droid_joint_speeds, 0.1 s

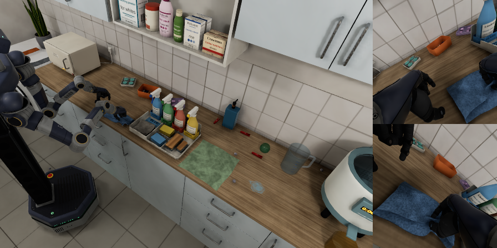R joints 25 57 -83 79 39 -54 28, 570 -14 19, 4 1 -100, 86 50 4, 0, tips 14 36 124, 17 54 124, 6 44 69, -10 41 61, -21 40 56. L joints -39 20 27 108 -25 -89 37, 504 134 82, 12 -18 -98, -86 -51 -1, 37, tips 15 -11 124, 15 -82 125, 7 -44 74, -10 -41 66, -21 -39 60. Torso joints 636. Base. Camera 422 -1304 1197, 34 63 -70, 91 -41 7

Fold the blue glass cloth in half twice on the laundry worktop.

[-0.01, 0.03, 0.02, -0.02, 0.10, -0.06, -0.03, 1.00, -0.002, -0.018, 0.017, -0.003, 0.021, 0.010, 0.000, 0.000, 0.000, 0.000, 0.000, 0.000, 0.000, 0.000, 0.000, 0.00, 0.00, 0.00, 0.00, 0.00, 0.00, 0.00, 0.62, 0.000, 0.000, 0.000, 0.000, 0.000, 0.000, 0.000, 0.000, 0.000, 0.000, 0.000, 0.000, 0.000, 0.000, 0.000, 0.000, 0.000, 0.000, 0.00]
